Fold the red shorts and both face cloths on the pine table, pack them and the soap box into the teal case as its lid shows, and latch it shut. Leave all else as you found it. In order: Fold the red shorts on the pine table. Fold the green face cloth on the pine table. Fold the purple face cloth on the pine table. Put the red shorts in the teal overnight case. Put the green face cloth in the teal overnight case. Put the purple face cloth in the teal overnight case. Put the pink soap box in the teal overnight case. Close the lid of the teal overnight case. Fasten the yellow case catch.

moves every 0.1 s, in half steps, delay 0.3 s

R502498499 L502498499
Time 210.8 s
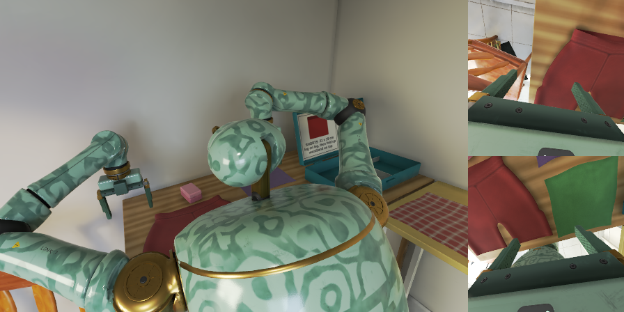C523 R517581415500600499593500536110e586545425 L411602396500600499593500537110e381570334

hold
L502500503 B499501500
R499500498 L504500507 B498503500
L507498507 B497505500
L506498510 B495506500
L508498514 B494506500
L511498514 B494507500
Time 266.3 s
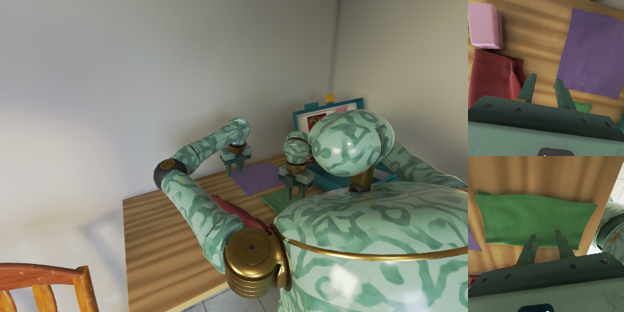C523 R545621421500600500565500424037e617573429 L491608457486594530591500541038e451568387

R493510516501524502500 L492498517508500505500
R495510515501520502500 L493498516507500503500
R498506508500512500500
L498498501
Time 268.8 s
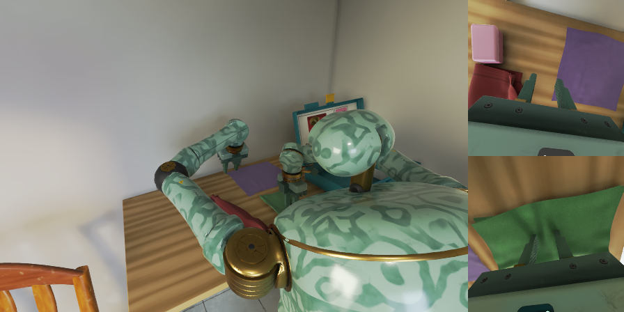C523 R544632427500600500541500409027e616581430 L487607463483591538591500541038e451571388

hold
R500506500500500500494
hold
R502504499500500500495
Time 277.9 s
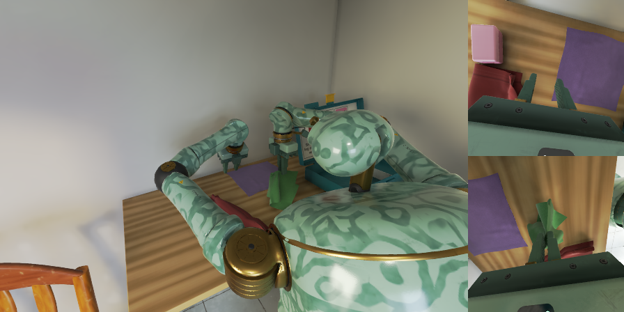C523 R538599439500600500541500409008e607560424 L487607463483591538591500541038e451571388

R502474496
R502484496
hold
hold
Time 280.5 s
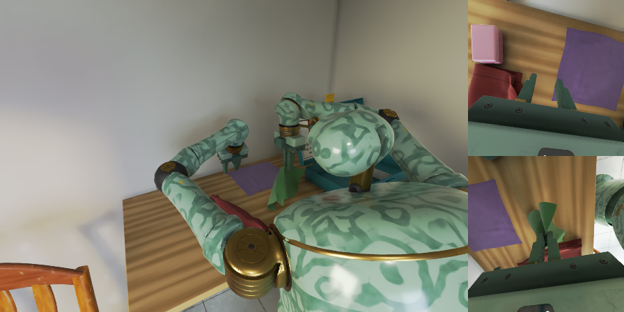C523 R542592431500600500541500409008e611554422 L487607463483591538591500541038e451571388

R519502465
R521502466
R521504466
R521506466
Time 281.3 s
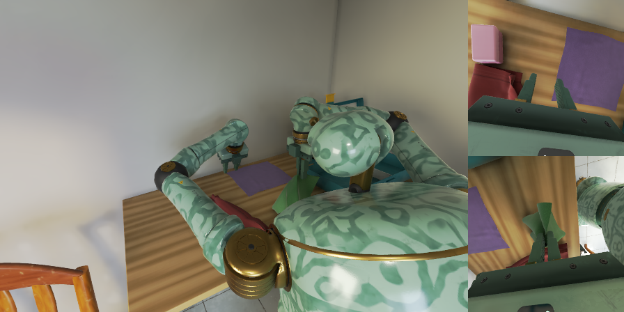C523 R550594418500600501541501409008e620557424 L487607463483591538591500541038e451571388

R519528477497500499500
R509532492494500499500
R497534507491500496500
R489530521490500495500
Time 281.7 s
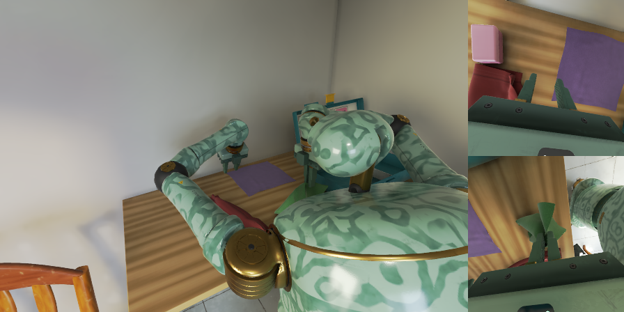C523 R555599411500600500541500409008e623560425 L487607463483591538591500541038e451571388

R486524527492500495500
R486520530493500497500
R487520532493500497500
R487522532492500495500
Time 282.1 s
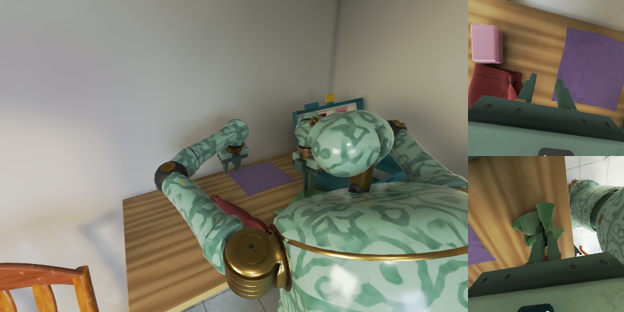C523 R554606414503600494541493409008e623565427 L487607463483591538591500542038e451571388

R486522530491500496500
R486520530491500496500
R486520530493500497500e480516503
R487518529493500497500
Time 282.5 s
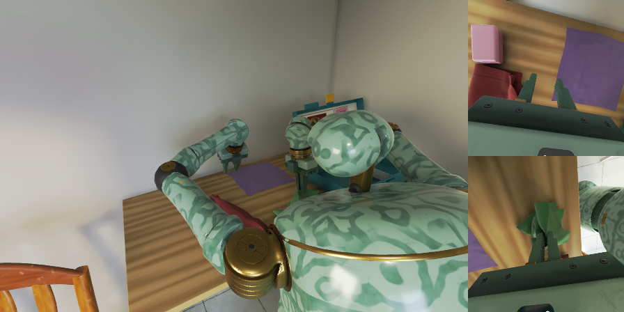C523 R551611421506599488541486410008e619567427 L487607463482591538591500542038e451571388

R487518529492500495500
R487518529492500495500
R487518529493500497500
R488520526493500497500
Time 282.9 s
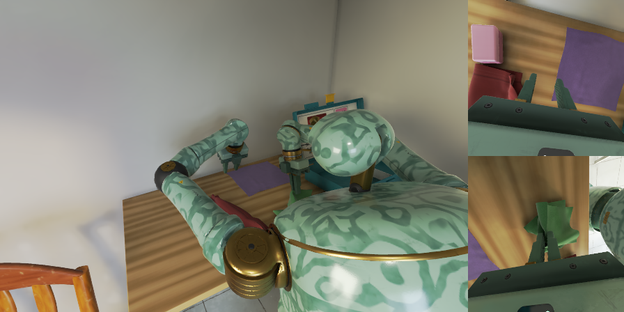C523 R548615427509598481540479411008e615570428 L487607463483591538591500541038e451570388

R489520523493500497500
R489520523493500497500
R491520524493500497500
R490518522494500499500
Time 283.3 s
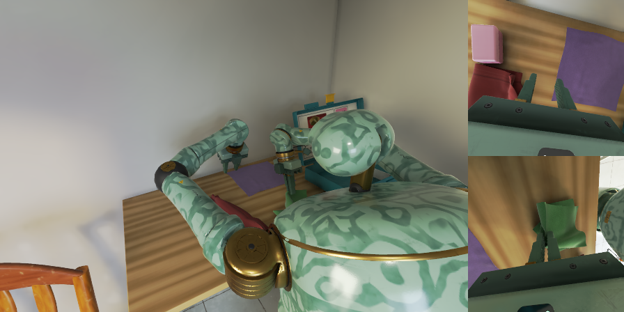C523 R545619434512596475540472413008e608571427 L487607463482591538591500542038e451571388

R489518521496500498500
R491518520496500498500
R492516517496500498500
R493516516496500498500
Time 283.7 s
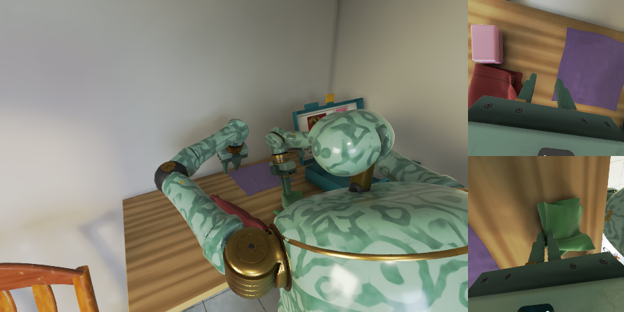C523 R543624439514594469539466414008e602573427 L487607463482591538591500542038e451571388

R495516515
R496510509499500498500
hold
hold
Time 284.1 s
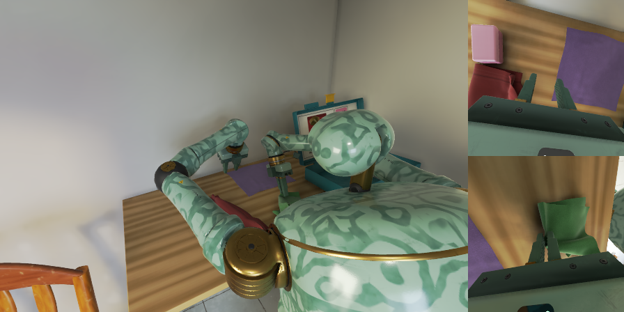C523 R541628443516593466538463415008e595576425 L487607463482591538591500542038e451571388

R501496497501500502500
hold
hold
hold
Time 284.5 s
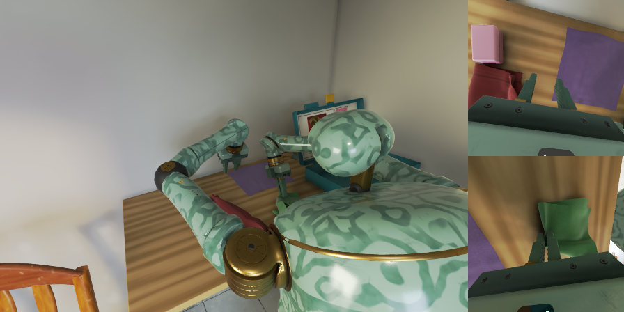C523 R541629444516593466538462416008e593576425 L487607463483591538591500541038e451571388

hold
R497498507503500501515
R493496516504500502519
R492494517507500503500
R492494514509500504500
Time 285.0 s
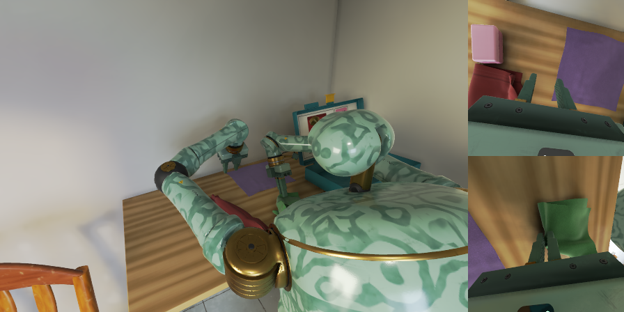C523 R540629444515593466538463415008e594576425 L487607463483591538591500541038e451571388

R493494511512500504500
R496494509513500506504
R498492508513500506500
R500488504513500506503
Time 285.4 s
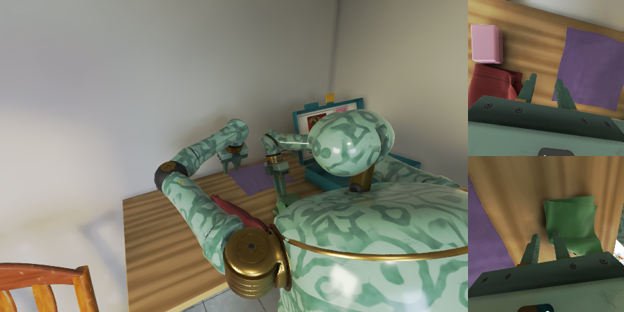C523 R539628448513595471539468414027e592576424 L487607463483591538591500542038e451571388

R504480502514500508500
R510474501514500508500
R515470498513500506500
R517468497510500505500
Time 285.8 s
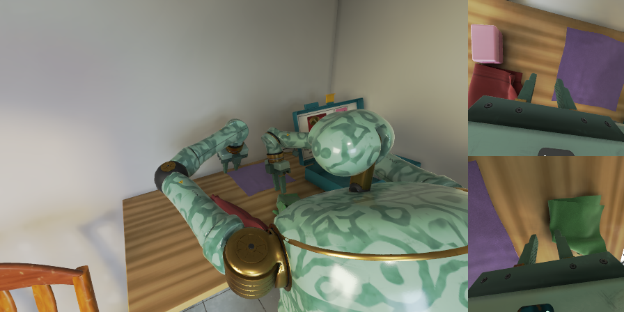C523 R538626449509598481540479411034e596574425 L487607463483591538591500541038e451571388

R518468496509500504500
R517468494509500504503
R515472493507500503500
R513478494504500502500
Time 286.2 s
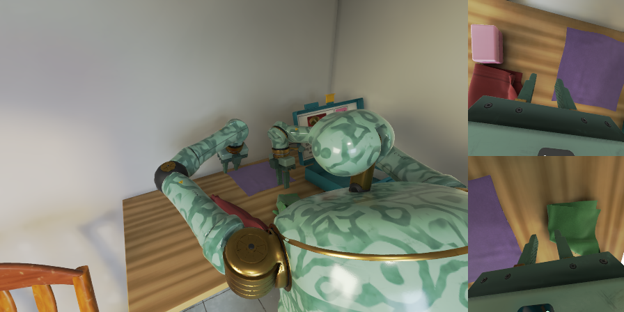C523 R542620449504599490541489409034e605571427 L487607463483591538591500541038e451571388

R510486496
hold
R501498497500500500500
hold
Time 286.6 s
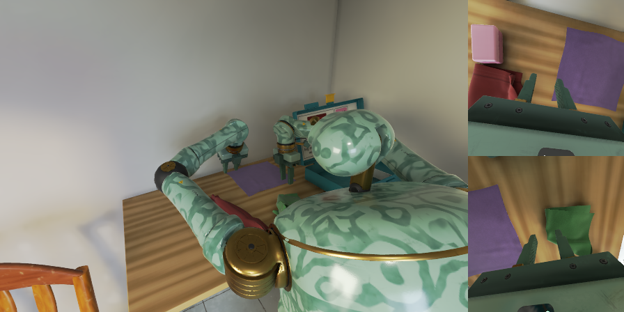C523 R545614448502600495541495409037e611567427 L487607463483591538591500541038e451571388

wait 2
R512494493500492500500 L500492484496500498500
R524488485503482501500 L500488465491500496503
R532482480503476501500e538494500 L502484457488500496500
R534482479501474502503 L502484454485500495500
